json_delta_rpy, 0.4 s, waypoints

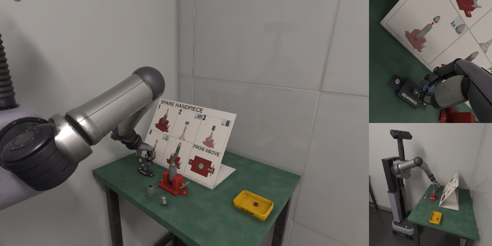R 481 51 46, 0 0 -100, 99 -13 0, 8, tips 13 28 104, 20 47 105, 5 50 105, -8 34 51. Camera -43 -605 509, 72 61 -32, 65 -76 1

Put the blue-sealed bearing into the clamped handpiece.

{"arm": {"position": {"x": -0.2, "y": -38.1, "z": 94.1}, "rotation": {"roll": 0.0, "pitch": 0.1, "yaw": 0.0}, "grip": 0.00, "thumb": {"thumb_x": 0.6, "thumb_y": 7.3, "thumb_z": -2.2}, "index": {"index_x": -0.9, "index_y": -3.9, "index_z": -1.3}, "middle": {"middle_x": -0.2, "middle_y": -3.9, "middle_z": -1.2}, "ring": {"ring_x": 0.0, "ring_y": 0.0, "ring_z": -2.6}}}
